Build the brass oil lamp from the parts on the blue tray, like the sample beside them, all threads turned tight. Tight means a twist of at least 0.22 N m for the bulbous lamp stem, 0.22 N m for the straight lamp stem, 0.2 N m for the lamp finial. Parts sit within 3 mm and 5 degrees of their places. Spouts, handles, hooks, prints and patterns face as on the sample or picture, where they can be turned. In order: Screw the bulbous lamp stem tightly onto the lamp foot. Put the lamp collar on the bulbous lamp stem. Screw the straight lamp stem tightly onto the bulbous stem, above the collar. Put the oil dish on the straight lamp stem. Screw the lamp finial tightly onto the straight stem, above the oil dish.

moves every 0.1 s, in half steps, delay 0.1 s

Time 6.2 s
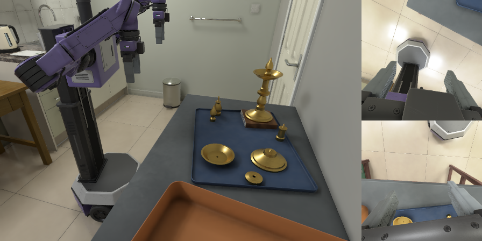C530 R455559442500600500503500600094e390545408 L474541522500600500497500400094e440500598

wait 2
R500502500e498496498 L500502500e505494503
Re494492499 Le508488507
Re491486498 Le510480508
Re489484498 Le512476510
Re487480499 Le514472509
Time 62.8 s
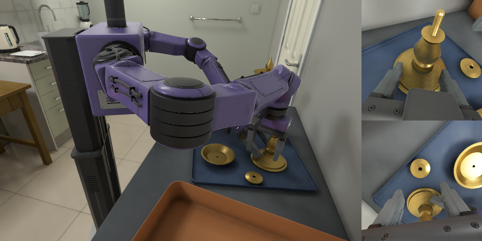C530 R559596377500600500417500555069e498531320 L573610398551558436422500438072e515546504

R480562474500434500500
R486542485500458500500
R494520493
R500504498500496500500
hold
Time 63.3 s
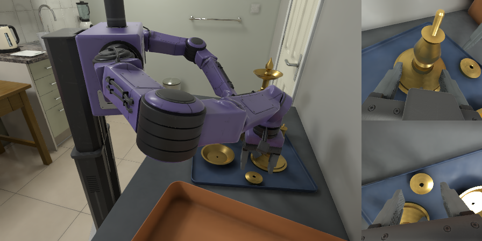C530 R556606373500600500402500521069e494534318 L573610398551558436422500438072e515546504

R502500500
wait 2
R502502500
R504504499
hold
R502502500
hold
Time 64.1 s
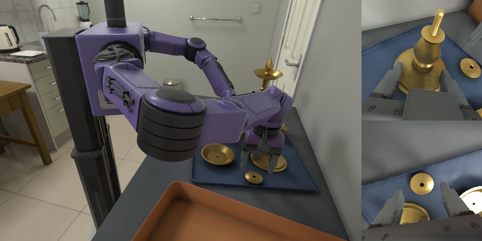C530 R556607373500600500402500521069e494534318 L573610398551558436422500438072e515546504

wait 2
R502520498
R502538498
R502550498
R502546500
R502536500
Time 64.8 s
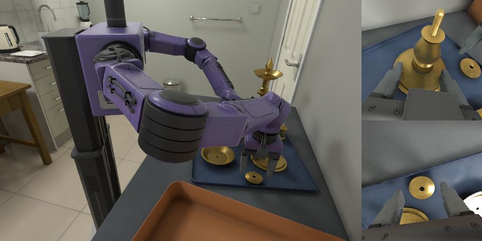C530 R556613372500600500402500521069e496536319 L573610398551558436422500438072e515546504

R500526500e503514503
hold
R500506500
hold
R502502498500500500478
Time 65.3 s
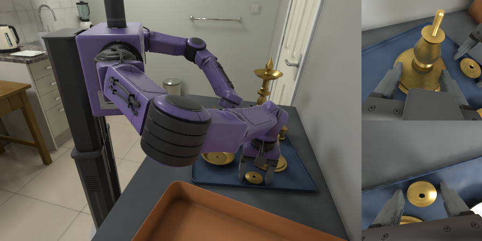C530 R556617372500600500402500521069e496537319 L573610398551558436422500438072e515546504

hold
hold
hold
hold
R502502500500500500495
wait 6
R502474502500484500500
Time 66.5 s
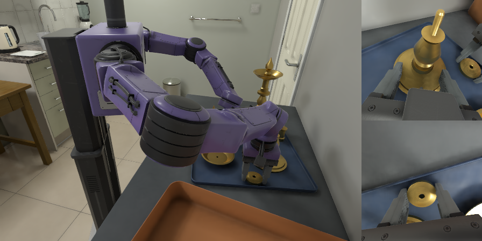C530 R556617372500600500402500521050e496537319 L573610398551558436422500438072e515546504

R505442503500466500500
R513410513500446500500
R521398522498432500500
R530398532500420502500
R534402535500416502500
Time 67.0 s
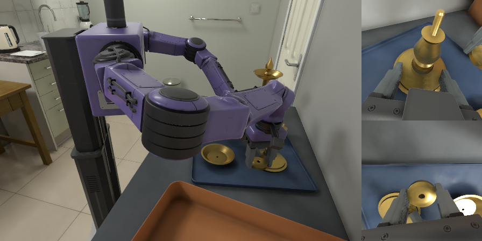C530 R559599376500600500402500479050e497533320 L573610398551558436422500437072e515547504

R537410539500416500500e539482528
R541416546500416500500
R551432556500418500500
R560450567500424500500
R562476566500438500500
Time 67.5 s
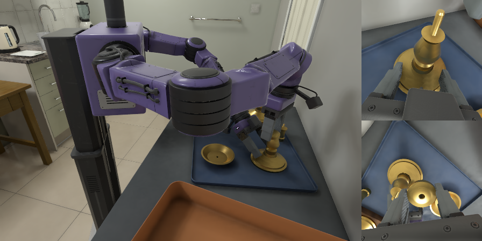C530 R567582386500600500432500427050e506529326 L573610398551558436422500437072e515546504

R552494558500454500500
R534504535502474498500
hold
hold
R500502498500500500500
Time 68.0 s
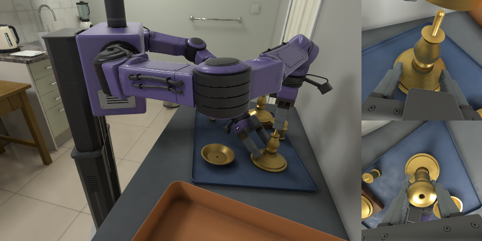C530 R576580395500600500454500411050e516527337 L573610398551558436422500437072e515547504

hold
hold
R502504498
R502508498
R502512498
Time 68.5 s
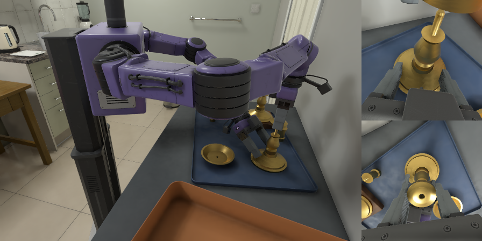C530 R576581395500600500454500411050e515528336 L573610398551558436422500437072e515546504

R500514500
R502514500
R502514500
R502520500e502512502
R500526500e505518503
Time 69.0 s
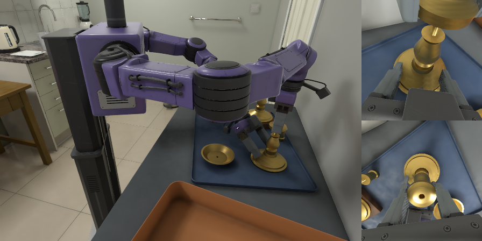C530 R576584395500600500454500411050e516529336 L573610398551558436422500437072e515546504

R500528500500500502500
R502524498
R502518500
R502514500
hold
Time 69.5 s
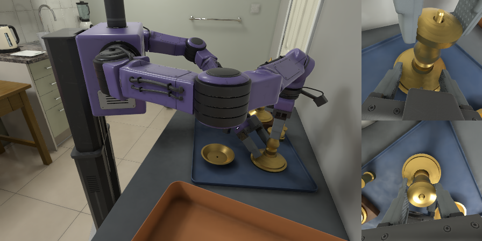C530 R575589395499600500454500411050e516532336 L573610398551558436422500437072e515546504

hold
hold
R502504498500500500518
hold
hold
hold
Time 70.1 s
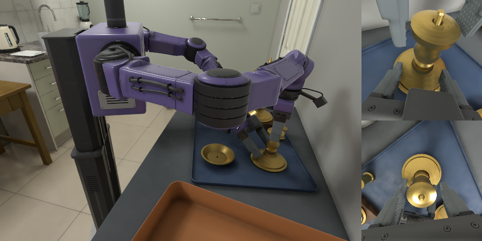C530 R575590395500600500454500411068e516532336 L573610398551558436422500437072e515547504

R502484502500498500500
R505458503500492500500
R516436519500484500500
R535432546500476500500
R553450572500470500500e548484577
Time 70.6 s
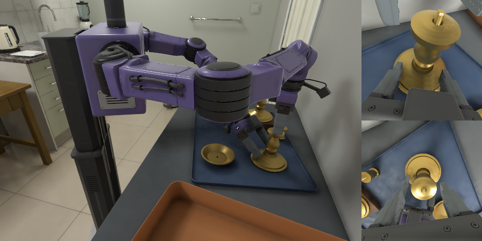C530 R577582397500600500460500408068e516529337 L573610398551558436422500437072e515547504

R565476588500466500500e557500600
R565510590500464500500
R562542585500464500500
R556568576500464500481
R552584568500468498500
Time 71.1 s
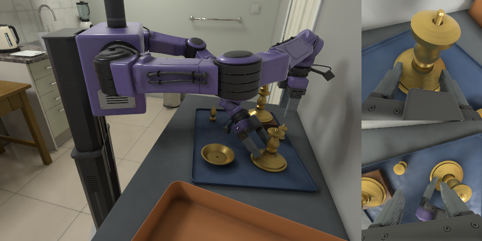C530 R592583418499600500489499401063e529531363 L573610398551558436422500437072e515547504

R546584559502472498500
R538574549502478498500
R526552533502486498500
R516530515
hold
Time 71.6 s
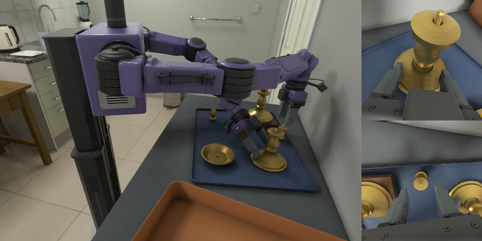C530 R599596428499600500504500400049e531537378 L573610398551558436422500437072e515547504

R504504499
hold
hold
R502526500e498518500
R502550498e498528502
R500574498e497538505
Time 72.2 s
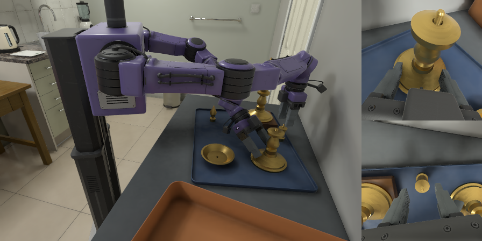C530 R599598428500600500504500400049e531539379 L573610398551558436422500437072e515547504

R502576500e496536509
R500568500
R502554500
R502538500
R502526500
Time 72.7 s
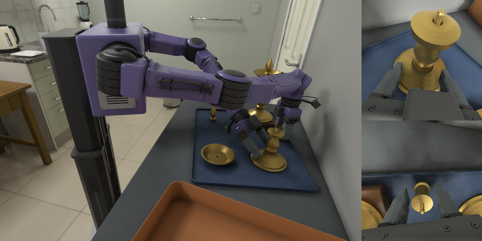C530 R599613428500600500504500400049e530546381 L573610398551558436422500437072e515547504

R502514500
hold
hold
R502500500500500500476
hold
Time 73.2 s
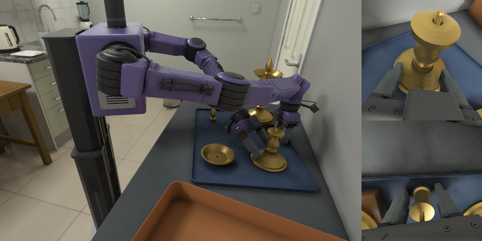C530 R599616428500600500504500400049e530548382 L573610398551558436422500437072e515547504

hold
hold
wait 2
R491476488500484500490
R482448473500468500500
R474416457500446500500e497470415
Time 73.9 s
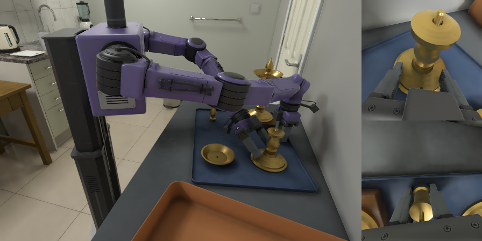C530 R598616428500600500507500400031e530547381 L573610398551558436422500437072e515547504

R468402450500432502500
R466398448500420502500
R464404447498416502500
R461410443498414502500e480472427
R457418436498414502500e473478424
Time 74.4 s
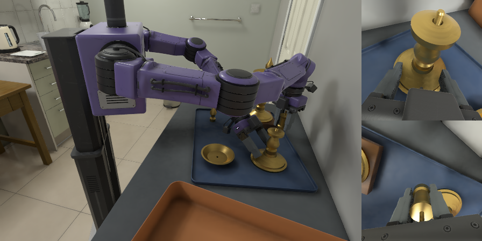C530 R590593416501600500562499421031e527538358 L573610398551558436422500437072e515546504

R448434423500416502500e465490416
R443448416500420502500
R445468418498436502500
R454480432498452502500
R472490457498474502500
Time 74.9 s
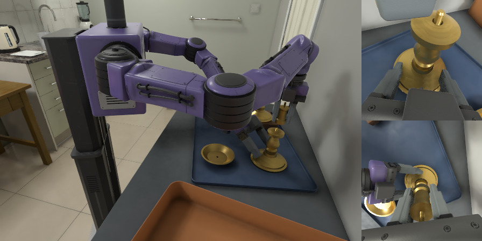C530 R579581401501600500594499466031e520537342 L573610398551558436422500437072e515546505

R488496482500488502500
hold
hold
hold
R503504497
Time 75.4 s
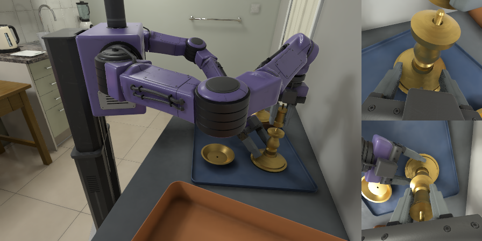C530 R575580396500600500597500478031e516536337 L573610398551558436422500437072e515546504

R503506495
R503510495
R502512498
R500514500
R500514500
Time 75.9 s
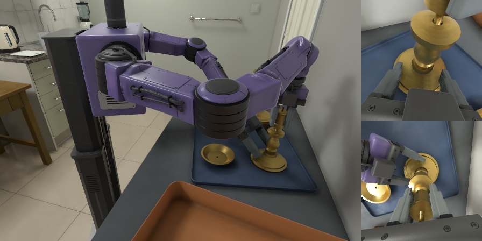C530 R576581395500600500597500477031e516537337 L573610398551558436422500437072e515546505

R502512498
R502512498500508500500
R502508498500544500500e500502500
R502504498498586500500e500494500
R502504498500614500500
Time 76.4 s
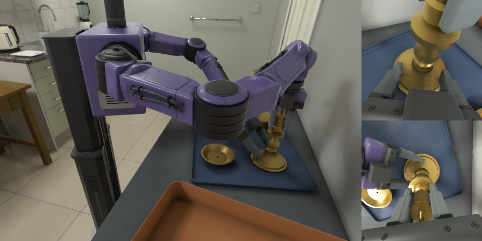C530 R575584395500600500589500455031e516538337 L573610398551558436422500437072e515547504

R502504498500622500500
R502504498500624500500
R502504498500624500500e500480500
R502504498500624500500
R502504498500624500500
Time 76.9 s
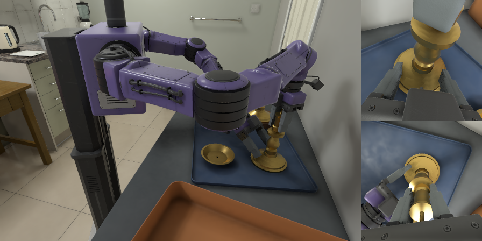C530 R576584395500600500512500401031e516532336 L573610398551558436422500437072e515547504

R502504498500624500500e500480502
R502504500500624500500
R502504500500624500500
R502504500500624500500e498482500
R502504500500624500500
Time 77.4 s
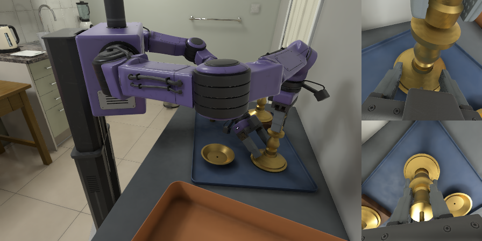C530 R576584395500600500430500428031e515528336 L573610398551558436422500437072e515547504

R502504500500624500500
R502504500500624500500e498480502
R502504500500624500500
R502504500500624500500
R502504500500624500500e499476506
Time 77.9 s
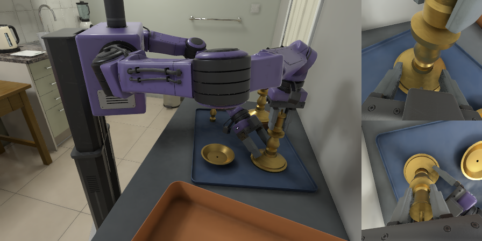C530 R575584395500600500402500519031e515523337 L573610398551558436422500437072e515547504

R502504500500624500500
R502504500500624500500e499480506
R502504500500624500500
R502504500500624500500e500478508
R504502499500624500500
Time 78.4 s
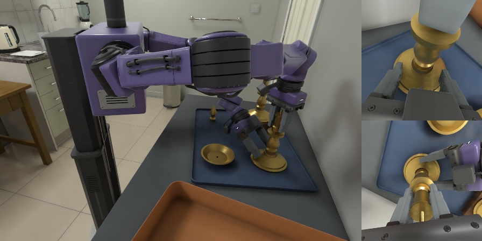C530 R575584395500600500462500592031e515517338 L573610398551558436422500437072e515547504

R504502499500624500500e498474511
R504502499500624500500
R504502499500624500500e499474513
R503502497500624500500
R502502498500624500500e497472515
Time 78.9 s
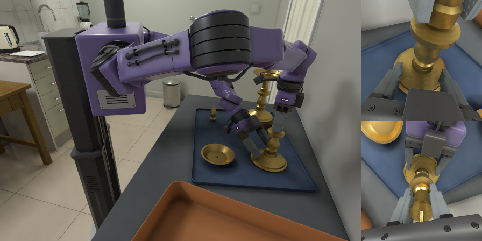C530 R575584395500600500556500583031e514511341 L573610398551558436422500437072e515547504

R502502498500624500500
R502502498500624500500e498470519
R502502498500624500500
R502502500500616500500e495448540
R502502498500580500500
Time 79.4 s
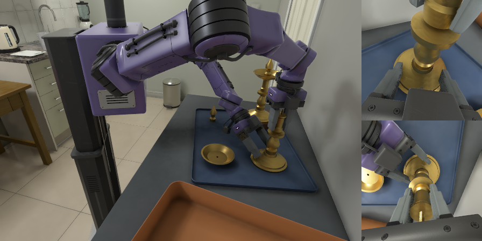C530 R575584395500600500600500499031e513503345 L573610398551558436422500437072e515547504

R502502498500538500500
hold
hold
R502504498500500500510
hold
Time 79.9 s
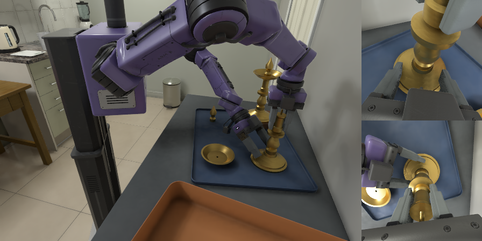C530 R575584395500600500596500473031e512498349 L573610398551558436422500437072e515547504

hold
hold
R502500500500492500500e499494506
R502500500500452500500e499494506
R502500500500408500500
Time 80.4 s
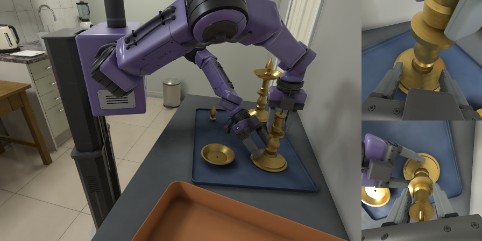C530 R575584395500600500597500476041e512498349 L573610398551558436422500437072e515546504

R502502500500378500500e505528478
R502502500500370502500
R502502500500370500500e508540472
R502500500500370500500
R502502500500370500500e505540474
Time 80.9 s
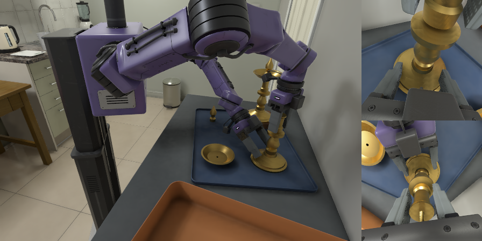C530 R576584395500600500576500565041e513503346 L573610398551558436422500437072e515546505

R502502500500368500500
R502502500500368500500e504538481
R502502500500368500500
R500502500498370500500e505534487
R502502500498370500500
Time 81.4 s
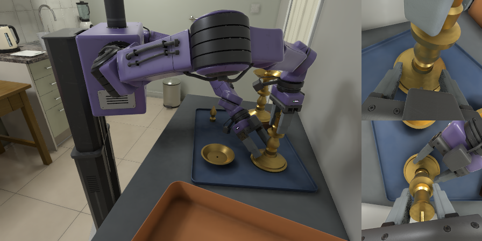C530 R576584395500600500471500596041e514512340 L573610398551558436422500437072e515546505

R502500500500368500500
R502502500500368502500e502530489
R502502500500368502500
R502502498500370500500
R502500500500370500500e500528490
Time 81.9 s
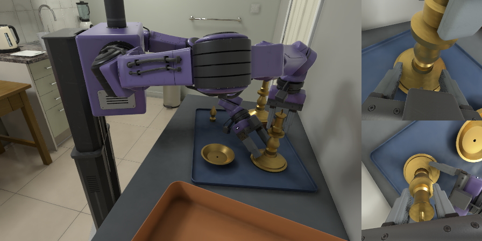C530 R576584395500600500403500523041e515519338 L573610398551558436422500437072e515546505

R500502500500368500500
R502502500500368500500
R502502500500368500500e501528494
R502502500500370500500
R502502500500368500500
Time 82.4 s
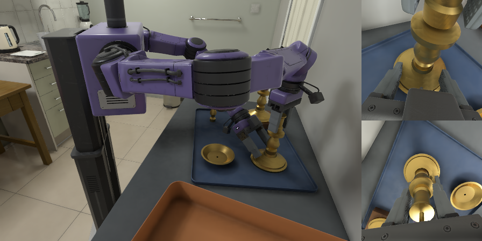C530 R575584395500600500431500427041e515525337 L573610398551558436422500437072e515546504

R502500500500368500500e502522498
R502500500500368500500
R502502500500370500500
R502502500500370500500e504526501
R502502500500370500500
